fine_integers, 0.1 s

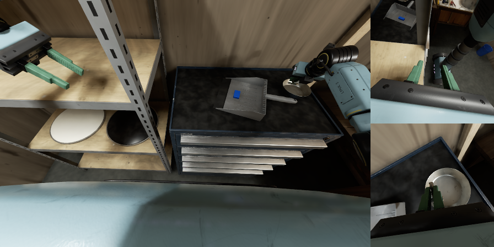R 628 -509 944, 57 -19 -80, -30 -95 1, 8. L 359 304 1135, -13 -76 -64, -99 17 0, 46. Camera 92 2 1339, 55 2 -83, 3 -100 0
62785,-50893,94410,28502,-4281,9461,758,35876,30383,113507,15265,-18153,7156,4563

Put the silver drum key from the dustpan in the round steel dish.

63128,-52077,94110,28459,-4402,9446,606,35862,30388,113513,15261,-18155,7154,4563
